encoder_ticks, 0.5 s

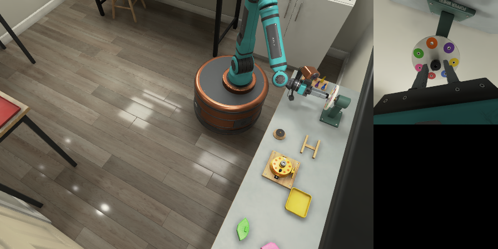R joints 49 -7 135 -59 -57 14, 566 -342 935, 100 -6 0, 5 88 -48, 38. Base. Camera 330 -1342 1952, -26 46 -85, 89 45 -3
2608,1965,3584,1377,1402,2210,38,0,0,2048

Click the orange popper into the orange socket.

2501,1837,3675,1721,1624,2022,38,0,0,2048
